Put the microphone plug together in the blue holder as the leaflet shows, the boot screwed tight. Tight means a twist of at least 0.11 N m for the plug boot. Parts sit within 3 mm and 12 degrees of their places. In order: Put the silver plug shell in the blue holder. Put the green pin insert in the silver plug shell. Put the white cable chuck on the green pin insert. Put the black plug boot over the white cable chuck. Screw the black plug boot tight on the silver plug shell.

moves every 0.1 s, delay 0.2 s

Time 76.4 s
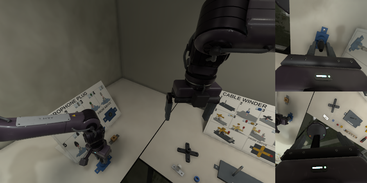C536 R541570317500600500600500500110e598499268 L456660327501600500402501519035e401558290

L501499499500443500500
L500500499500443500500
L499500499501444500500
L500499499500444500500e501508499
L500499499500444500500
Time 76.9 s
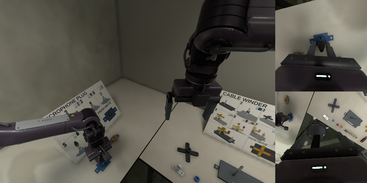C536 R541570317500600500600500500110e598499268 L456660327500600500437500423035e400563288

L501499499500443501500
L500500498500443500500e503501502
L500499499500444500500
L500499499500444500500e502502501
L500500499500443500500e503498503
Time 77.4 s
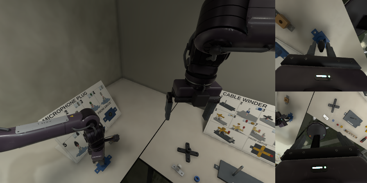C536 R541570317500600500600500500110e598499268 L456660327500600500538500408035e400566287

L500499499500447500466
L501499499500468500500
L500500499500489500500
hold
L500499499
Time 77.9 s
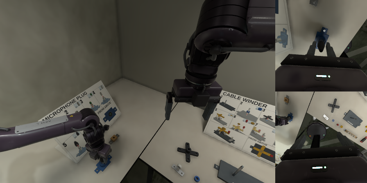C536 R541570317500600500600500500110e598499268 L456660327500600500594500465035e400566287

hold
L500499499500504500500
L500499499500524500500
L500500499500545500500e504492505
L500500499500554500500
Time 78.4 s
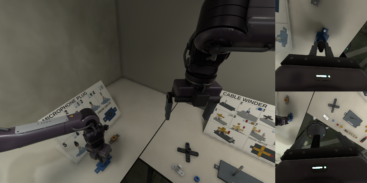C536 R541570317500600500600500500110e598499268 L456660327500600500591500459024e400566287

L500500499501556500500
L500500499501557500500e504490505
L500500499500557500500
L500500499500556500500
L500500499500556500500
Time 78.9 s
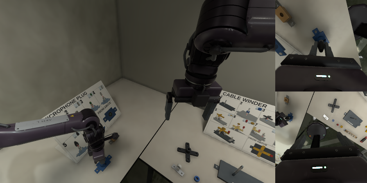C536 R541570317500600500600500500110e598499268 L456660327500600500511500401024e401560290

L500500500500556500500e505488505
L500500500501557500500
L500500500501557500500
L500500500500556500500
L500500500500556500500e508487506
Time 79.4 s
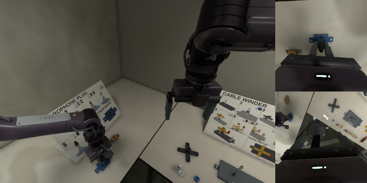C536 R541569317500600500600500500110e597499268 L456660327500600500418500443024e403554292

L500500500501557500500
L500500500501557500500
L500500500500556500500
L501500500500556500500
L501500500500557500500e505495503
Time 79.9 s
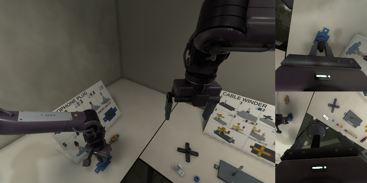C536 R541570317500600500600500500110e597499268 L456660327500600500411500546024e406548294

L501500500500557500500e501502501
L501500500500556499500
L501500500500556499500e502502501
L501499500500557500500
L501499500500557500500
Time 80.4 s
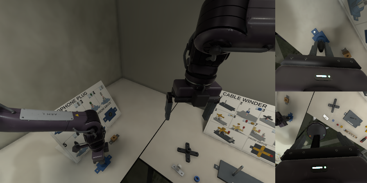C536 R541570317500600500600500500110e598499268 L456660327500600500498500600024e407547294

L501499499500553500500
L501499499500533500500
hold
hold
hold
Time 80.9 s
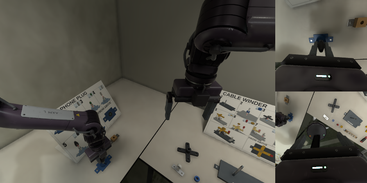C536 R541569317500600500600500500110e597499268 L456660327499600500572501569024e409542295

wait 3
L501499499
hold
hold
L501499499500500499515
L501499499500500499510
hold
hold
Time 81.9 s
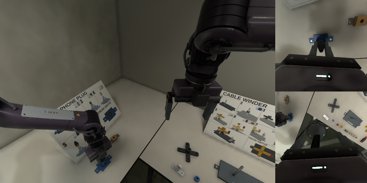C536 R541569317500600500600500500110e598499268 L456660327500600500572500569024e409543295

hold
hold
L500500499500488500500
L500499499501465500500
L499499498501450501500
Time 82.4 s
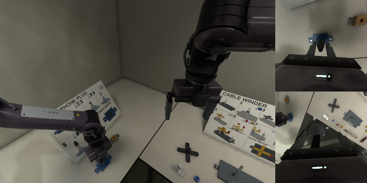C536 R541569317500600500600500500110e597499268 L457660327500600500567500574034e408543295

L499500498500445500500
L500500499500444500500
L500499499500444500500
L501499499500445500500
L500500499500445500500
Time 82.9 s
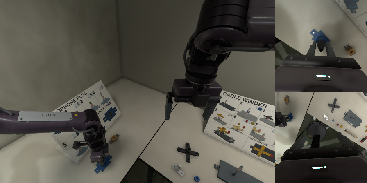C536 R541569317500600500600500500110e598499268 L457660327500600500472500596034e404551293

L500500499500444500500e499510499
L500499499500444500500
L500499499501445501500
L500500499501445501500
L501499499500445500500
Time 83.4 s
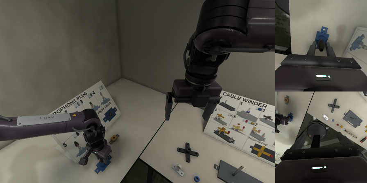C536 R541570317500600500600500500110e598499268 L456660327500600500403500523034e402557291

L501499499500445500500
L500500499500444500500e499508498
L500500499500444500500
L500499499500445500500
L500499499500445500500
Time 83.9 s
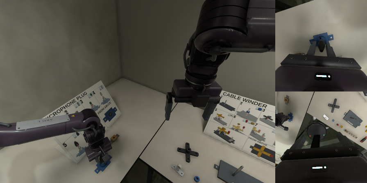C536 R541570317500600500600500500110e598499268 L457660327500600500433500426034e400563289

L500499499500445501500
L500500498500444501500e502504501
L501500499501444500500e501496502
L501499499500445500500
L500498499500445500500e503500502
